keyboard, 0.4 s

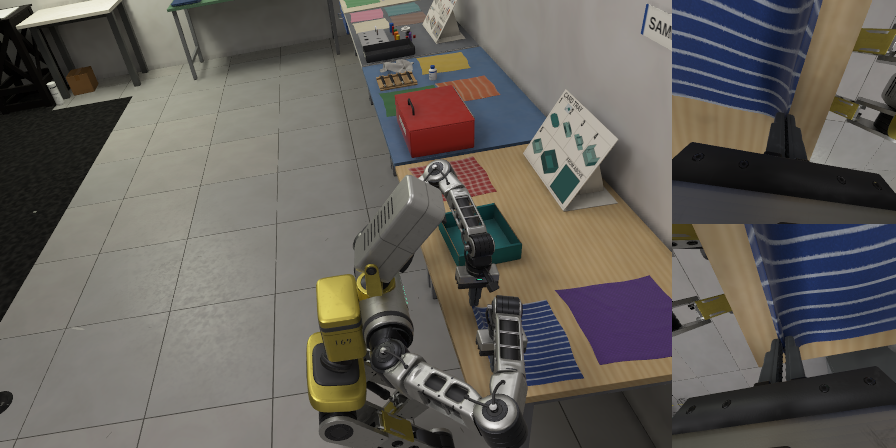R 241 1152 864, -8 100 0, 100 8 4, 6. L 232 1153 1099, -8 100 0, -100 -8 -3, 2. Base. Camera 2006, -9 59 80, 99 15 0

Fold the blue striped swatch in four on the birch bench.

R> d52 r25 w1 j4 x1 L> d52 r25 w2 j4 x1
